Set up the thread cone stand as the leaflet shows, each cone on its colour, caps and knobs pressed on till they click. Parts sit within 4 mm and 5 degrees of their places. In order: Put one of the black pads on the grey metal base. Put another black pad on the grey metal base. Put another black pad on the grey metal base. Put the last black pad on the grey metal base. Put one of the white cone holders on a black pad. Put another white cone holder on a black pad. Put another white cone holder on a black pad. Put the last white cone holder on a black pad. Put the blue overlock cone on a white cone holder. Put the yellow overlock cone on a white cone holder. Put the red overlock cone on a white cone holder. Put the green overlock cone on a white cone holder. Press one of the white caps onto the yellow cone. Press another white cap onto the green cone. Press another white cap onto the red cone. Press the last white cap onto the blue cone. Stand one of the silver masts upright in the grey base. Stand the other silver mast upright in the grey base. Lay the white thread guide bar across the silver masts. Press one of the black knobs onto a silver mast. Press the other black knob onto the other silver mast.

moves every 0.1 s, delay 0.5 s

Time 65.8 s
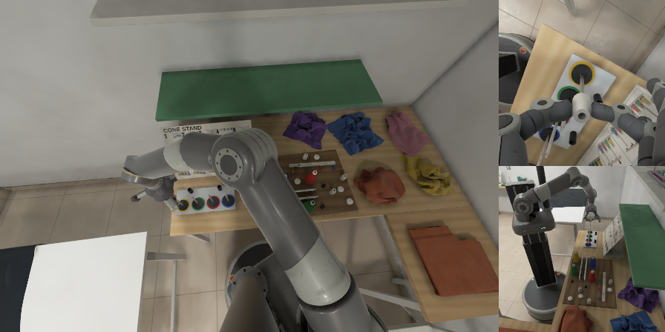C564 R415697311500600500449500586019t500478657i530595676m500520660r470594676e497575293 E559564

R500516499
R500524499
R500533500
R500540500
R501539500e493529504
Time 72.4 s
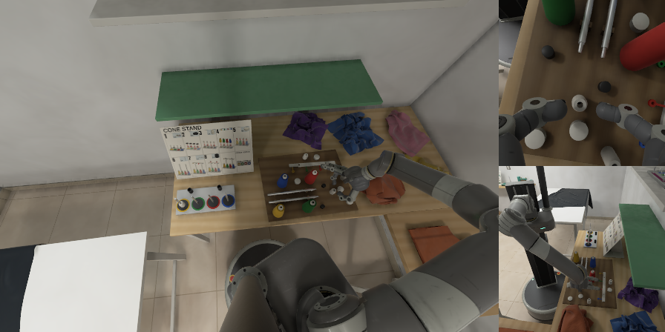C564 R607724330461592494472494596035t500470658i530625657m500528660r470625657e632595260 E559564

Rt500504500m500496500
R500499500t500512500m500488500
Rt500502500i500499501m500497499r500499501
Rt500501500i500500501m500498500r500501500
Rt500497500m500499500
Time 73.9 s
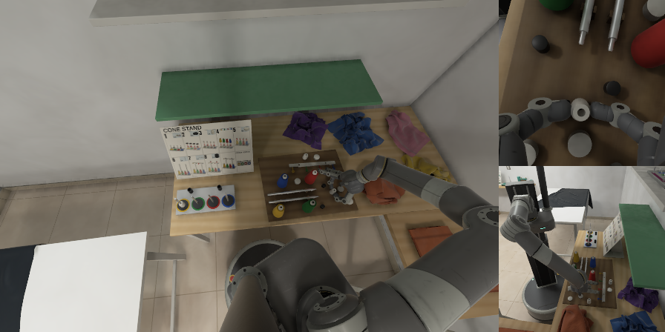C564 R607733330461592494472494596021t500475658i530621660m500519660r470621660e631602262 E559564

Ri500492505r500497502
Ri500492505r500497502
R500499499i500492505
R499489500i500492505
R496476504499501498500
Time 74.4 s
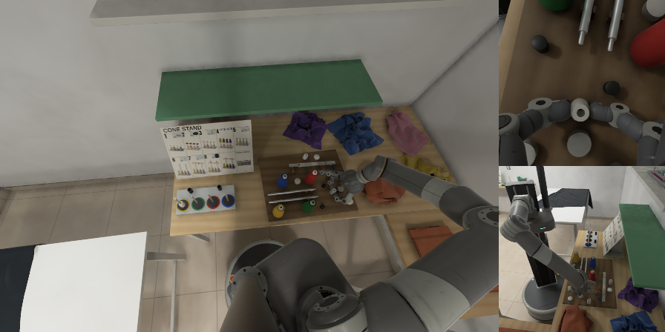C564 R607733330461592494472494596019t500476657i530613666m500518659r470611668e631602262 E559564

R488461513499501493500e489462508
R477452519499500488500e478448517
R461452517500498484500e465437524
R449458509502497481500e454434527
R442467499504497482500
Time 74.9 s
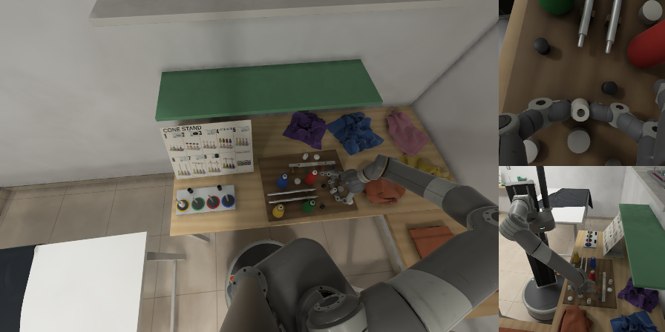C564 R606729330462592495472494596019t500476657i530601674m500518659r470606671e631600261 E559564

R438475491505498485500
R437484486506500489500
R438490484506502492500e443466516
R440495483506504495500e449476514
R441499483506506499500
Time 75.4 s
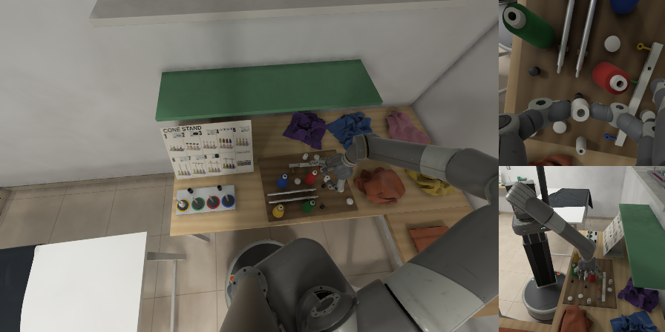C564 R588706337488599497470500595019t500476657i530599675m500518659r470606672e617571270 E559564

R441502483505508503500
R440503484504509505500
R438504486503511507500e467499512
R437505487503513509500e474504512
R437504489502514512500
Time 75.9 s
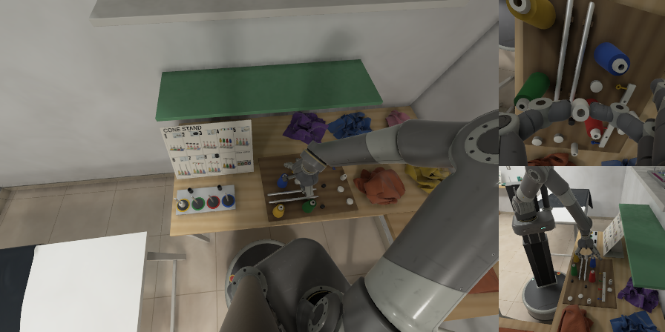C564 R554699329505599508472493596019t500476657i530599675m500518659r470606672e585548280 E559564

R436501491500514513500
R436498493499514514500
R436495495499514515500
R439493496498514516500
R443490498498512515500
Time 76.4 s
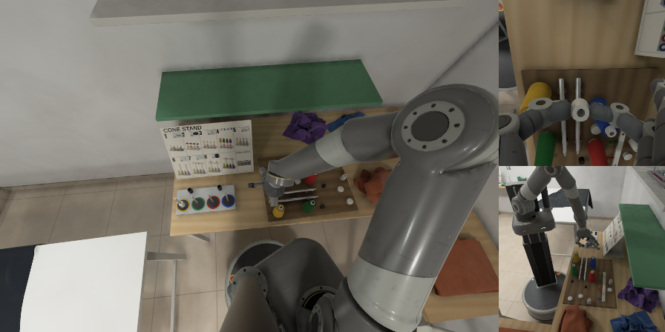C564 R519701321496599515493484599019t500476657i530599675m500518659r470606672e564546287 E559564

R455490500498509513500
R469493501498506510500
R484496501499504506500
R495498501
hold
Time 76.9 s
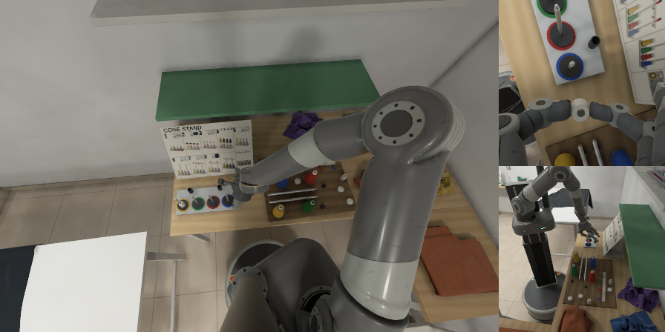C564 R484699318474595517523489597019t500476657i530599675m500518659r470606672e558552294 E559564

hold
R501501500
R501505501
R501509501499500500500
R501510501
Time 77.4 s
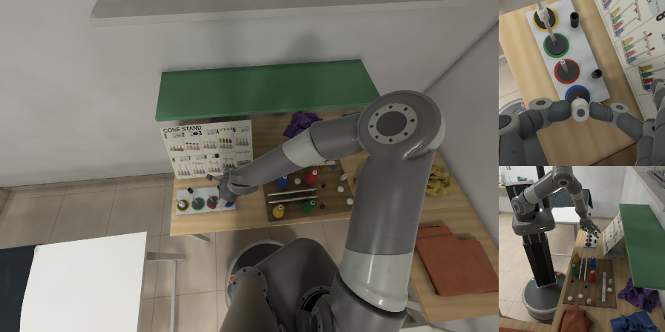C564 R471696318465592517532495594019t500476657i530599675m500518659r470606672e560558298 E559564

R501509500
R501509500
R500510500
R500516500
R500523500
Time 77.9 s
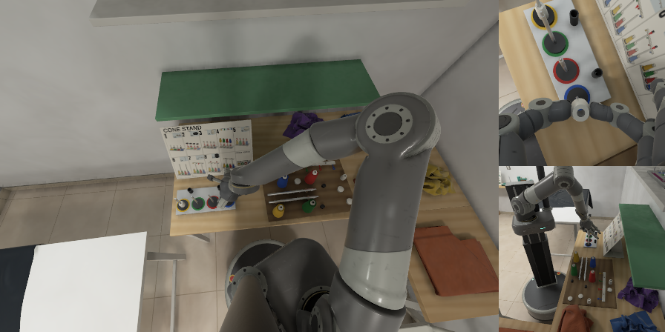C564 R472699318465592516532495595019t500476657i530599675m500518659r470606672e561560299 E559564

R500533500e500533515
R500540500e500540516
R500539500e502541513
R501533499e503536509
R501523499e502525506
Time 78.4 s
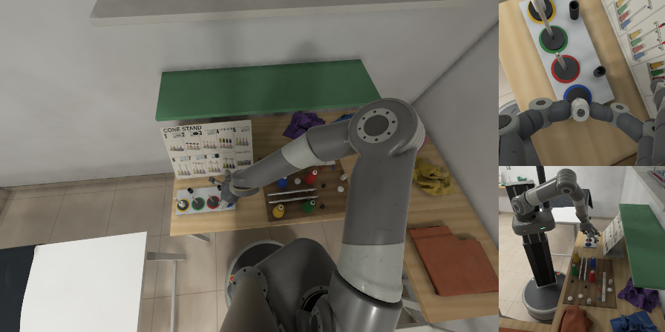C564 R472707318465592516532496595019t500476657i530599675m500518659r470606672e561567303 E559564

R500515500
R500507500
hold
hold
Rt500504498m500495498r500502499
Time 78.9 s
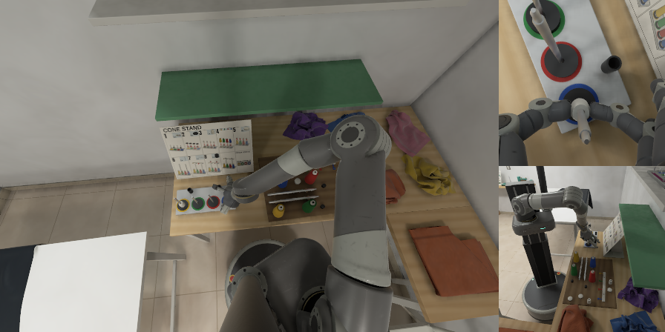C564 R472726318465592516532496595019t500476657i530599675m500518659r470606672e562587310 E559564

Rt500501500m500498500r500501500
Rt500499500m500501500
Rt500498500m500502500
Rt500496499m500503499
Rt500495500m500504499
Rt500494500i500512492m500507500r500509494
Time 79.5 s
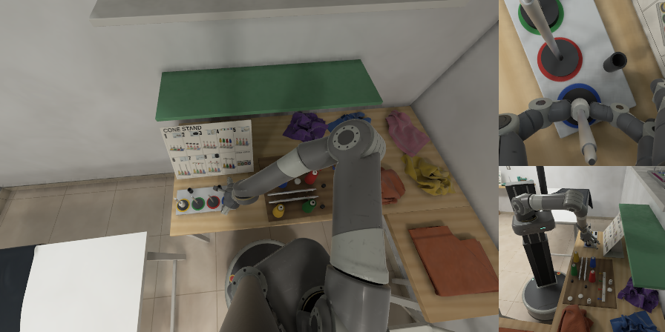C564 R472729318465592516532495595019t500476657i530599675m500518659r470606672e562592311 E559564

Rt500497501i500519488r500507495
Ri500519487r500513490
Ri500514489r500509493
R501498500m500502500
R505489500500501499500i500505496r500507495
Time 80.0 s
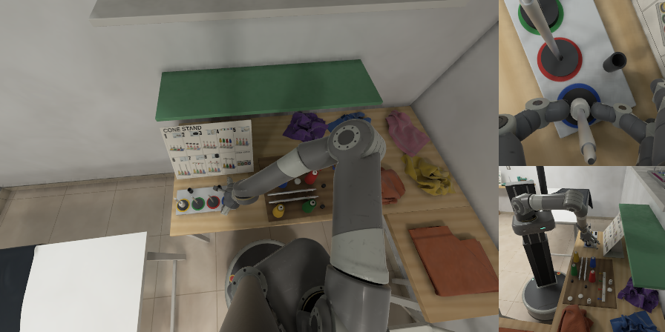C564 R472729318465592516532495595027t500472657i530599675m500522659r470605672e562591311 E559564

R512479503499503498500
R529477513498507495500r500505496e500461489
R544481525497511492500i500505496r500506494
R548487538497514491500i500504496r500506494
R548492547497514492500i500503497
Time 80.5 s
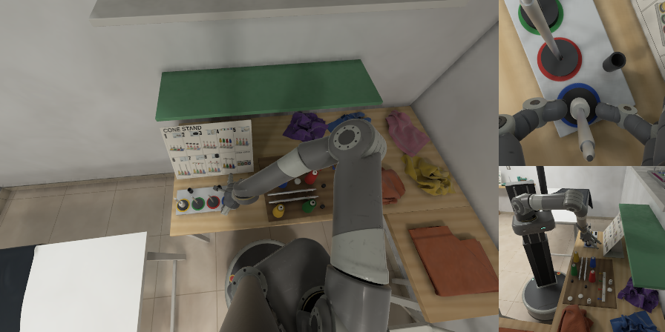C564 R472728318465592517533495594035t500470658i530617664m500528660r470614666e562591310 E559564

R547495550497513493500i500503497
R547496550497513494500i500504496r500505496
R549498548497513495500
R552500545497513496500
R553501542496512497500i500503497r500504496e529518498
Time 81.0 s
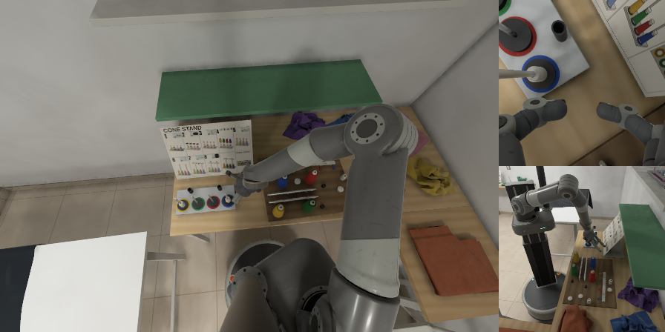C564 R492718332479596518549494587036t500470658i530622660m500528660r470619662e563573305 E559564

R555501540496512498500e529522498
R558503537496512498500e525521498
R559503533496510498500i500503497r500504496e522521498
R562505527496509499500
R565507521497508499500
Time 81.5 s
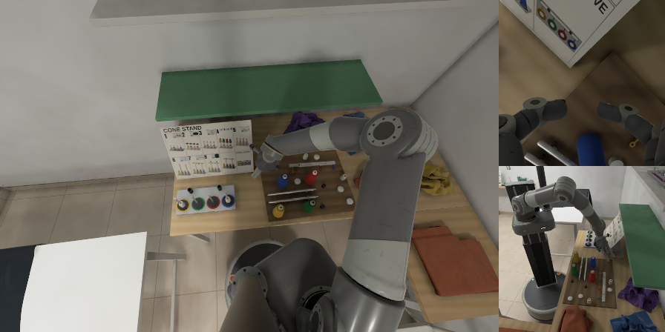C564 R519717358492599515568494573036t500470658i530621660m500529660r470623659e572574303 E559564

R565508516498506499500i500503497
R560507512498505500500
R547505508499504500500i500503497e516517495
R531503505i500503497e510511497
R514501503500501499500i500506494e503505499
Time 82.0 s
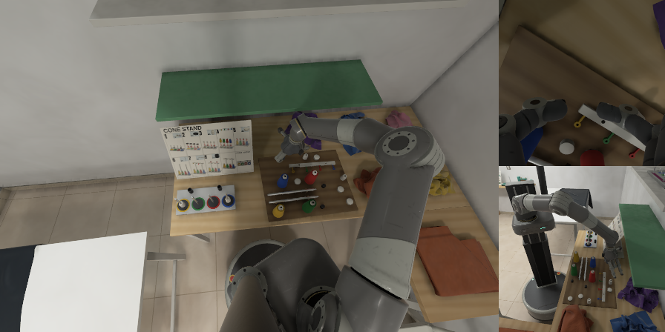C564 R553720376496600507582499558036t500470658i530620661m500529660r470622660e586587302 E559564

R504500501
hold
hold
R499513500499500499500
R499526499498500499500
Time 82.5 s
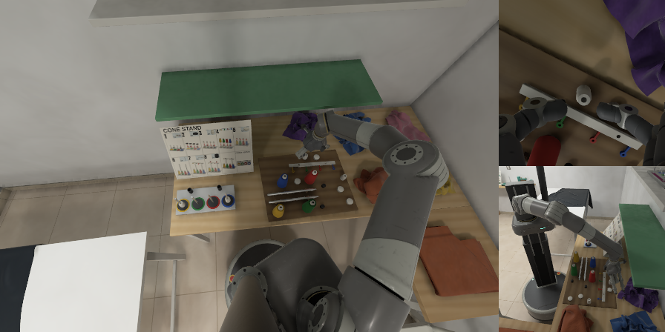C564 R578722381497600504585501552036t500470658i530618663m500529660r470622660e595596299 E559564

R499527499497500499500
R500518500497500498500
R500508500
hold
hold
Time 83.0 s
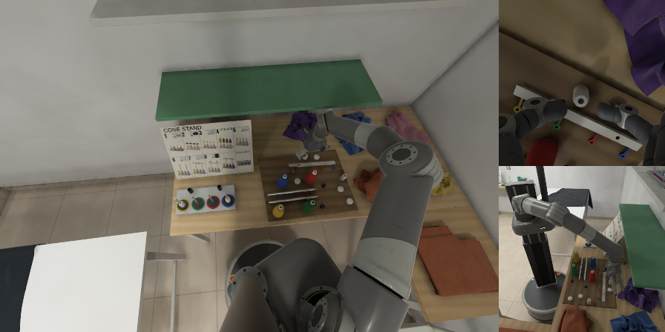C564 R578726381498600503586500552036t500470658i530619662m500529660r470622660e594598300 E559564

Rt500504500m500496501r500503497
Rt500512500m500489501
Rm500488500
Rt500501499i500505496m500498499r500502498
Rt500501498i500502498m500497497r500499500
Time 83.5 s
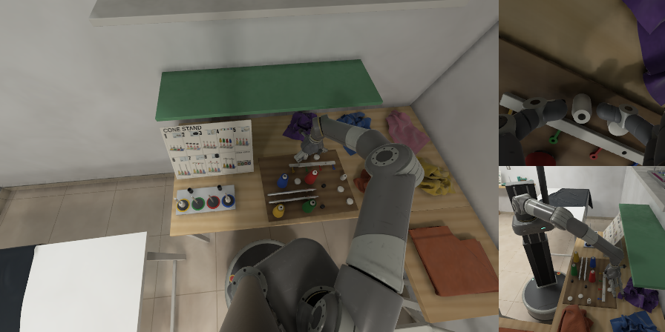C564 R578733381500600500586500552036t500470658i530619662m500529660r470622660e591605303 E559564

Rt500502497i500497502m500494495r500495504
Ri500493506m500494497r500493505
Rt500504498i500493505m500494498r500494504
Ri500496503r500496503
Rt500504499i500496502m500494498
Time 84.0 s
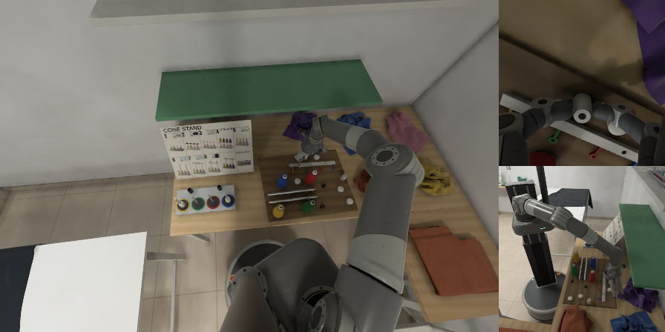C564 R578733381500600500586500552022t500477658i530620661m500522661r470621661e591605303 E559564

Ri500495503r500501499
R500498499i500496502m500493498
R499490499502500501500t500504499i500494504
R494481498505500502500i500494504r500497502
R477474494504498503500i500494503m500493497r500495503
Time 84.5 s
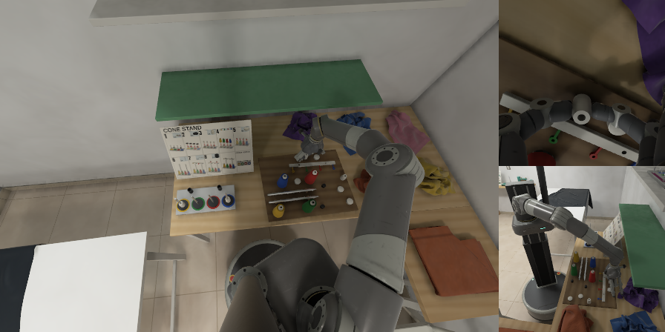C564 R578733381500600500586500552019t500478657i530611668m500520659r470607671e591605303 E559564

R459471490501497502500t500505498i500499501e496471498
R446474487498496500500e484472503
R440479484497495499500i500499500r500498501e476476507
R439483481496495498500i500503498r500498501e472480508
R441485478496495498500e471482508
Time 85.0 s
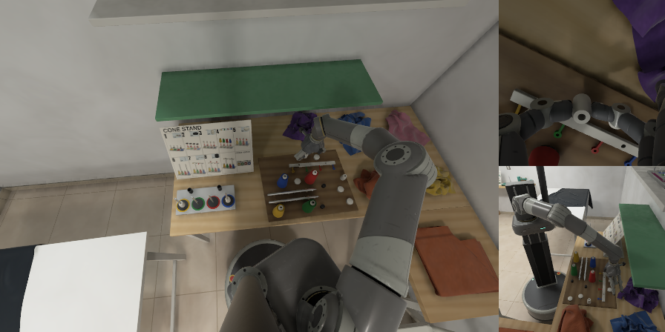C564 R576727380498600504585499552019t500478657i530603673m500520660r470607671e593600301 E559564

R442486475497494498500i500500499r500498501e471482506
R443487473497493498500i500499500e471483505
R443487470497493498500e471485504
R443487469498494499500i500495502r500498501
R443488468498494499500
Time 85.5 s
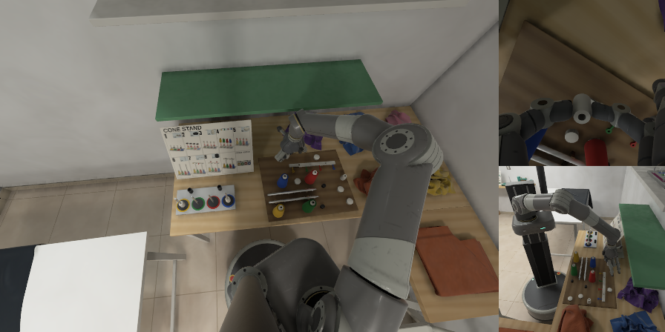C564 R545715372499600501581500559019t500478657i530603673m500520660r470602674e584585302 E559564

R444488468498493499500
R444489469499493499500i500495502e469492502
R444489470499493500500
R443490471500492501500
R442492471500491501500
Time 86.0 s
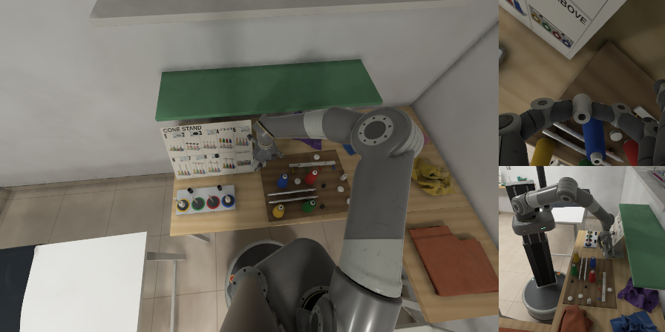C564 R513708355503600497573500568019t500478657i530601674m500520660r470600674e568575305 E559564

R441492472500491501500e464501500
R441492472501491501500e464503499
R443493471501491502500e463502497
R443493470501491502500e463503496
R445494470501492502500e465505495
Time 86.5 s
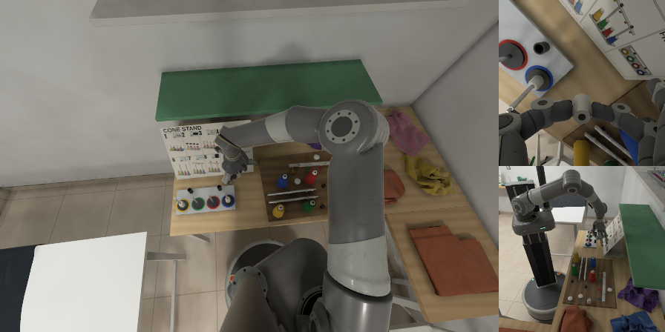C564 R482702338504600497562500578019t500478657i530595676m500520660r470599675e549570305 E559564

R450496471501493502500e467505494
R463496477501494502500e475503494
R477497484501496502500e485502496
R490499492
hold
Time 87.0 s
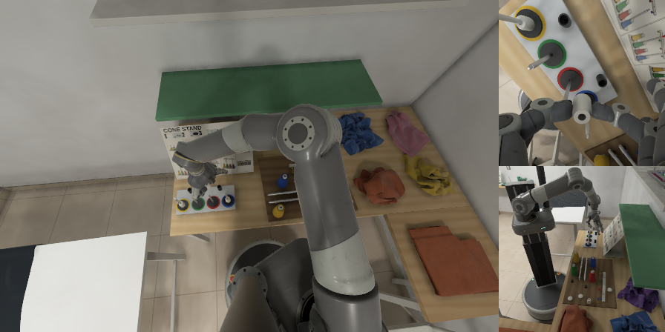C564 R449698322502600499548500588019t500478657i530595676m500520660r470599675e528571304 E559564

hold
hold
R499504500499500500500
R499509500
R499511500500500499500
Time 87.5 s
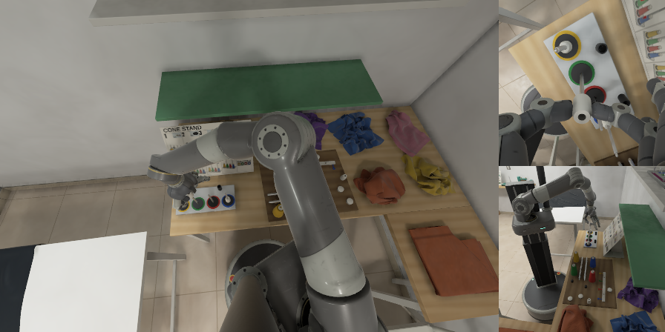C564 R435696313500600500541500591019t500478657i530595676m500520660r470599675e516572301 E559564

R499510500
R500508500
R501509500
R500516500
R500524499
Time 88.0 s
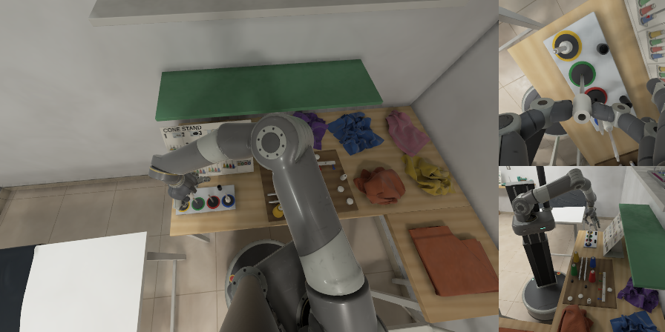C564 R434699313500600499541501591019t500478657i530595676m500520660r470599675e515574302 E559564

R500533500
R500539500
R500538500e493528505
R500532500
R500523499
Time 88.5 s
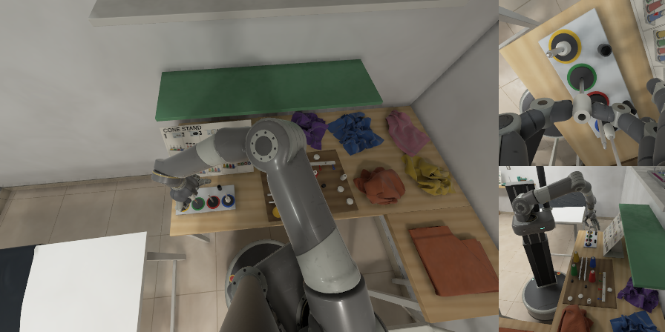C564 R434707313501600500541500591019t500478657i530595676m500520660r470599675e513578303 E559564

R500515499
R500507500
hold
hold
hold
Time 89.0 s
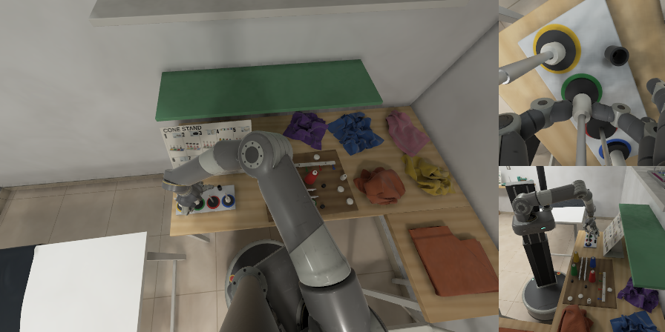C564 R434726313501600499541500591019t500478657i530595676m500520660r470599675e508592305 E559564

Rt500502499m500496498
Rt500499500m500499500
Rt500498500m500501500
Rt500497500m500503500
Rt500496500m500504500
Rt500494501i500509496m500506500r500507496
Rt500495500i500519490r500515491
Ri500520489r500515490
Ri500517489r500513491
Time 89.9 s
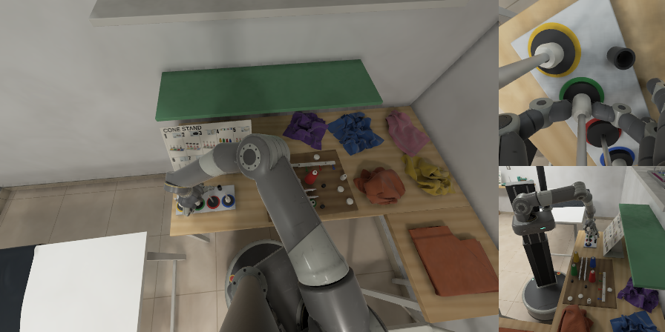C564 R434729313501600500541500591022t500476658i530595676m500521660r470599675e507594305 E559564

Ri500512490r500510492
R502493499t500498501i500509492m500501500r500510492
R504482499499499500500i500507494r500508494
R512468500499498500500
R524456502499497499500r500502498
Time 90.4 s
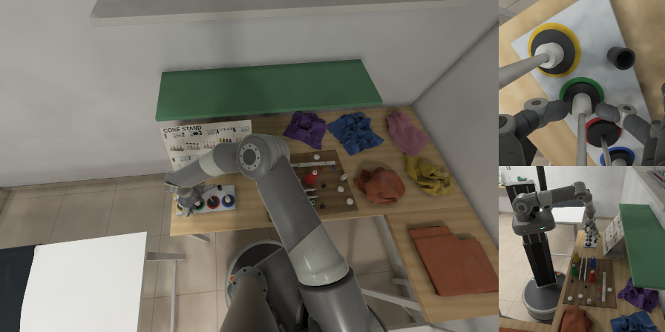C564 R434729313501600500541500591033t500471657i530613667m500527660r470612667e507594305 E559564

R536451505498496499500e538461501
R544453509497496499500r500502498e545464500
R551463513497496498500e546469498
R558477513497497497500e545476497
R562488515498498497500e545482497
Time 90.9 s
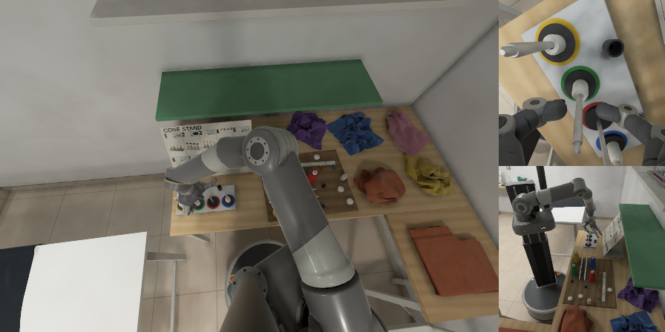C564 R438718313501600499539501592036t500469658i530625657m500528660r470624658e511588305 E559564

R564495516498498498500e544487496
R564500517498498498500e542491495
R564502517499499498500e540493494
R564502516499499498500e539493492
R564502516e538495491
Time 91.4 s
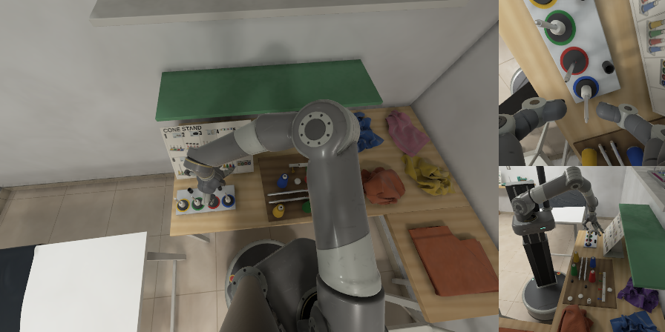C564 R465699319504600496533503594036t500469658i530625657m500528660r470623659e535569304 E559564

R564503515499499499500e538496489
R564503514e537497488
R564503514500499499500e536498487
R565502514500499500500
R565502513500499500500
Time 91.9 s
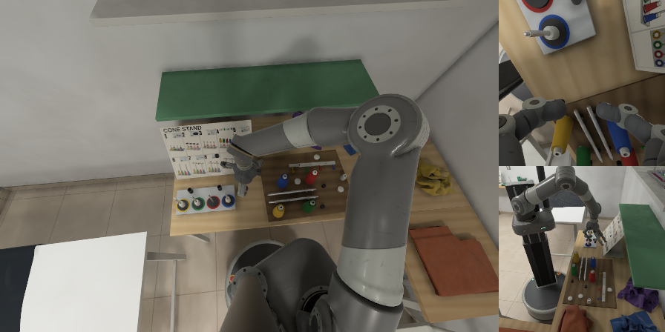C564 R501699329506600494530504595036t500469658i530625657m500528660r470623659e559563301 E559564

R565502512500499500500
R564502511e533504483
R565502510500499500500
R566503510501499501500
R565503509
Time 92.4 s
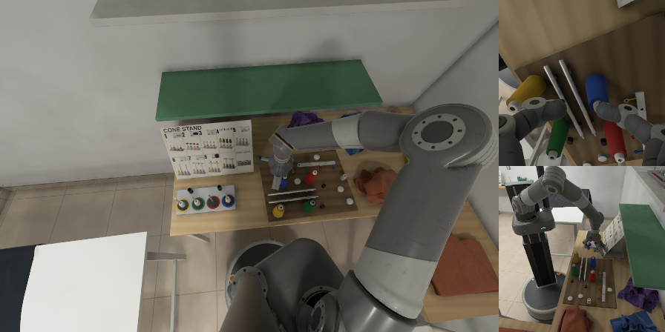C564 R537701337506600493528505596036t500469658i530625657m500528660r470623659e580562293 E559564

R564505508501500501500
R564508507501499501500e529516484
R564515507501499501500
R561523507502500502500
R556529508503500502500
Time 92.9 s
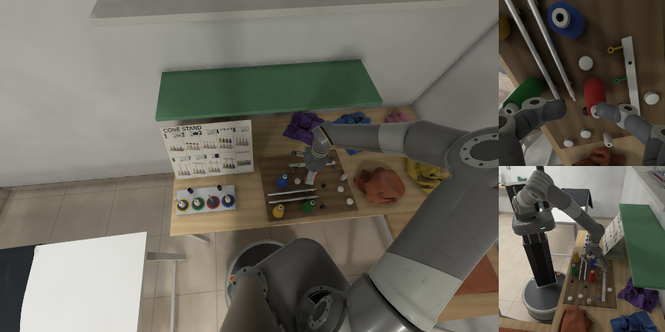C564 R573702343505600494526505596036t500469658i530625657m500528660r470623659e598563284 E559564

R553532507504500501500
R544529506e517533494
R530522504502500500500e512526495
R516513503502499500500e505513498
Re501503500
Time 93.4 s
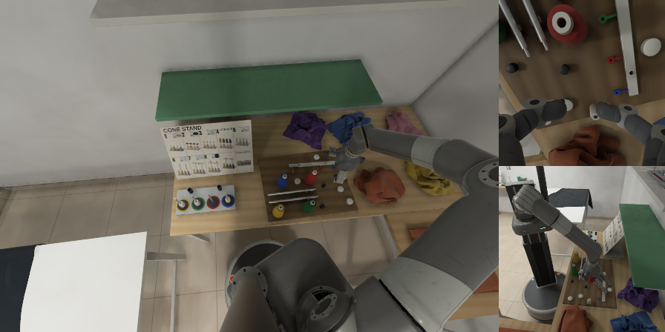C564 R608711347501600496525504597036t500469658i530625657m500528660r470623659e613574276 E559564

R500500500
hold
hold
R500513500
R501525500
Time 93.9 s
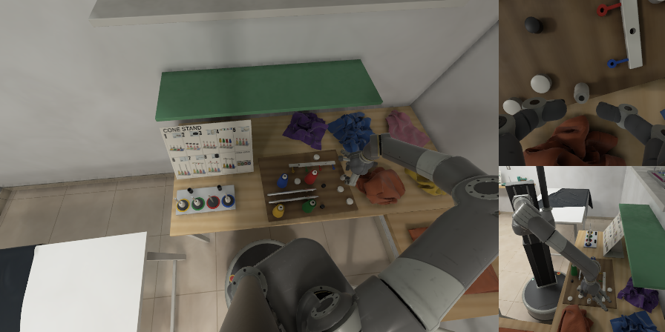C564 R625723350499600499524501597036t500469658i530625657m500528660r470623659e621590274 E559564

R501526500
R500519500
R499510499
hold
hold
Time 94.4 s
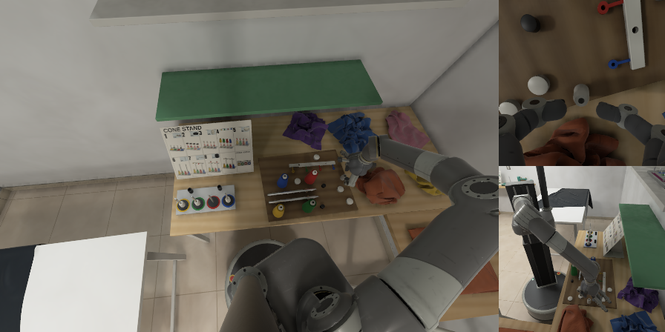C564 R626726350500600500524500597036t500469658i530625657m500528660r470623659e621591275 E559564

Rt500505500m500496500r500502498
Rt500512500m500488500
Rt500502499i500499501m500497499r500501499
Rt500501500i500500499m500498500r500502498
Rt500497499m500499499
Rt500500499i500499501m500495499r500502498
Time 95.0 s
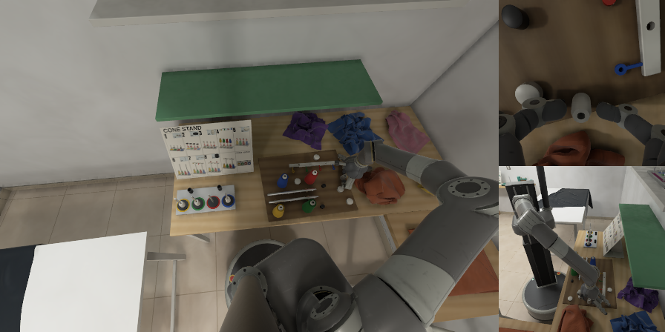C564 R626733350500600500524500597036t500469658i530625657m500528660r470623659e621598277 E559564

Rt500503498i500496504m500492497r500498501
Rt500505500i500501500m500496500r500503497
Rt500501501m500501501
Rt500502500i500501499m500499500r500506495
Rt500503498i500496504m500495497r500501499
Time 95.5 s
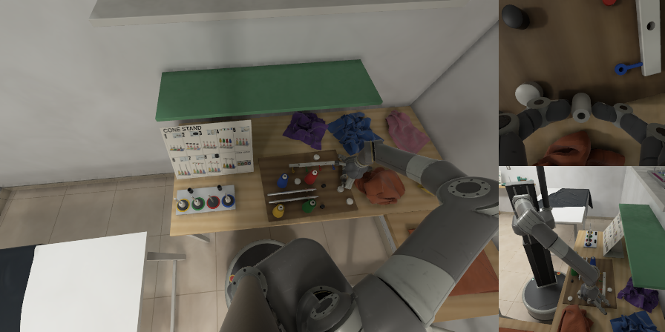C564 R626733350500600500524500597026t500474658i530624657m500523660r470622660e621598277 E559564

Ri500492507m500492496r500495504
Rt500503498i500493506r500491507
Rt500504498i500492506m500492497
Ri500491506r500492506
Ri500492506r500492505
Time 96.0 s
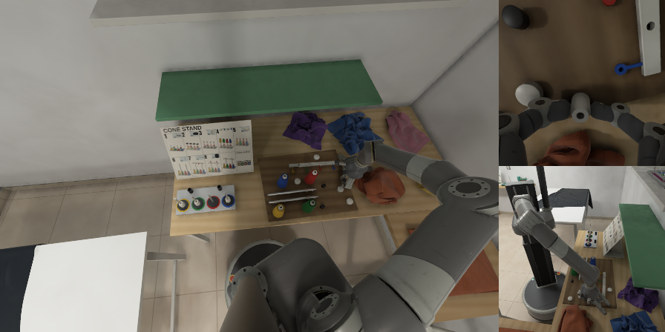C564 R626733350500600500524500597021t500475658i530625657m500520660r470620661e621597277 E559564

Ri500492505r500493505
R500498500i500492505r500495503
R498487500i500496502r500495503
R494474500i500495503r500499500
R482459500500498499500i500495502r500498501e495466496
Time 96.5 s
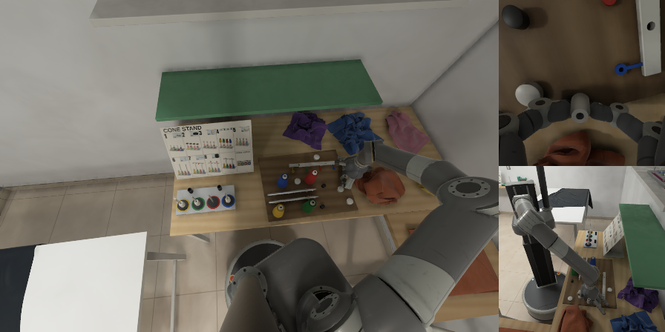C564 R626733350500600500524500597019t500476657i530613666m500518659r470613667e621598277 E559564

R467451500499497498500r500498501e489457497
R456449500498496498500i500497502r500496502e483455500
R449454499498495499500i500495502
R444463497499494499500
R439472495499494499500i500498501r500497501
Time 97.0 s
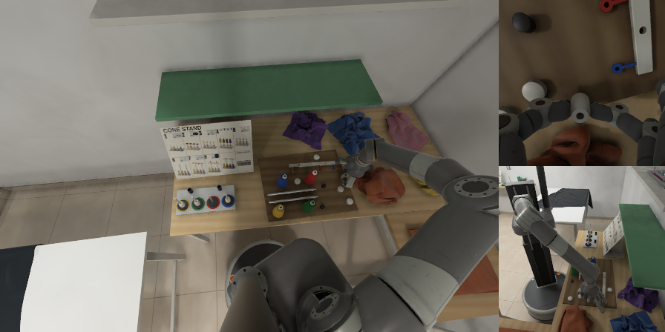C564 R624728350500600500524500597019t500476657i530604672m500518659r470604673e620593276 E559564

R434482494498494499500i500498500r500497501e475480511
R432491493498494500500
R432496492499494500500r500496501
R433497490499494500500
R432498489499494501500e474496517
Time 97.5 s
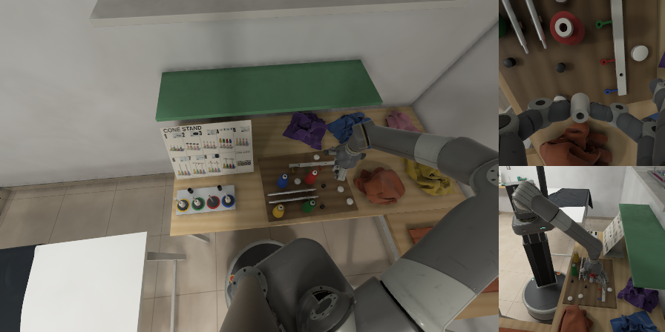C564 R600703349504600499515500599019t500476657i530596676m500518659r470600674e611569275 E559564

R432499489499494501500e474499517
R434499488500494501500e471499517
R433498487500494501500e469499517
R432498486500494501500e467501517
R433498485500494501500e466502516
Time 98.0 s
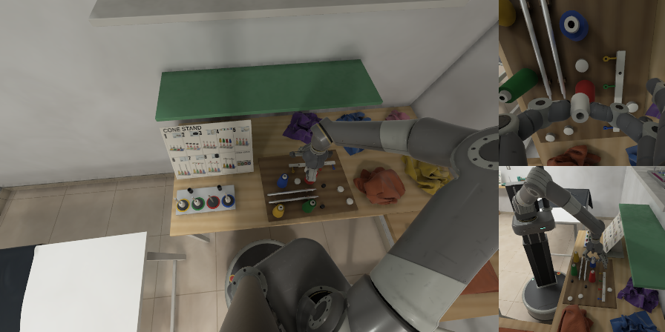C564 R563697344505600498504502600019t500476657i530594676m500518659r470595676e596560283 E559564

R434498484500495501500e465503515
R434498484500495502500e463504514
R434498483500494502500e462505513
R435497482501494501500e461507512
R435498481501495501500
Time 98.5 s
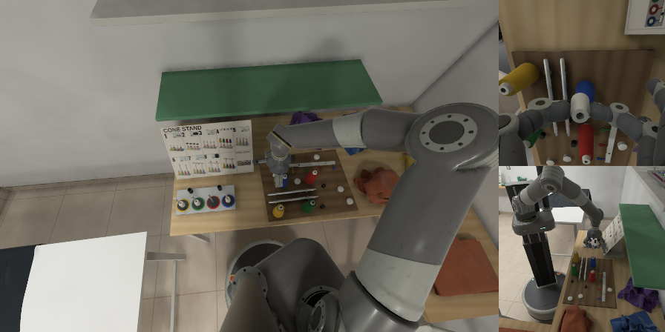C564 R526696337505600498492502600019t500476657i530594676m500518659r470594676e578560293 E559564

R435500480500495502500
R438502478500495502500
R443504478501495502500e461512504
R456504482501496502500e471511503
R472502488500498502500
